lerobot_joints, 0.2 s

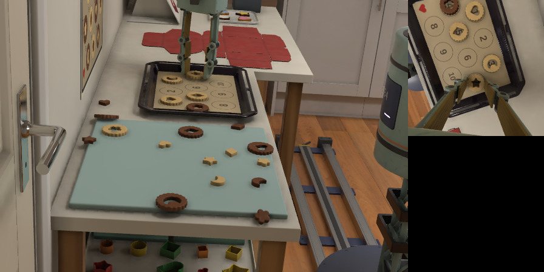R joints 19 44 123 8 12 -92, 631 -201 834, 1 3 -100, 90 -44 0, 55. Torso joints 160. Camera 685 1638 1399, -4 -92 -39, -100 2 7
{"j1.pos": 19.5, "j2.pos": 44.3, "j3.pos": 123.2, "j4.pos": 8.4, "j5.pos": 12.3, "j6.pos": -91.6, "grip.pos": 31, "t1.pos": 160.2}

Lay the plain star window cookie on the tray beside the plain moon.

{"j1.pos": 19.4, "j2.pos": 44.7, "j3.pos": 123.2, "j4.pos": 8.1, "j5.pos": 11.8, "j6.pos": -91.2, "grip.pos": 30, "t1.pos": 160.2}
